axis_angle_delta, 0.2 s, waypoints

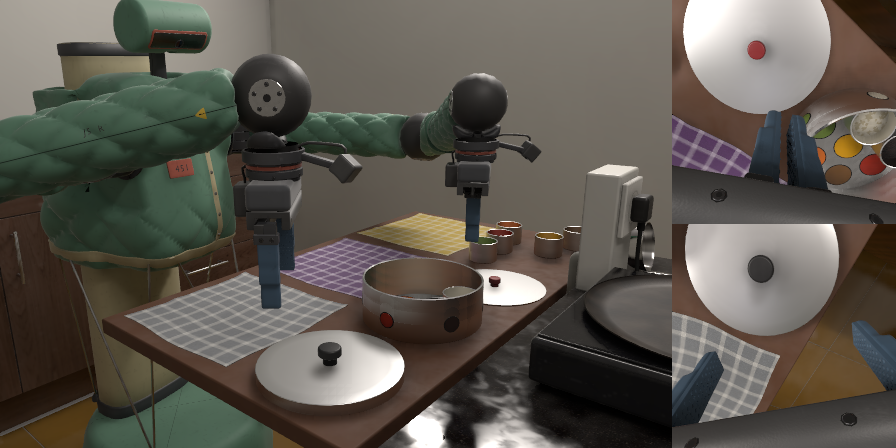R 789 -470 913, 0 0 -100, 50 -87 0, 110. L 890 -95 887, 0 0 -100, 29 -96 0, 8. Base. Camera 1189 -958 1146, -53 81 -26, 84 54 -2

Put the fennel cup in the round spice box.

right position: 0.0 0.0 0.0
left position: -0.9 4.5 -0.1; rotation: 0.03 0.02 1.00 2.0; gripper: 0.9
base: 0.0 0.0 0.0
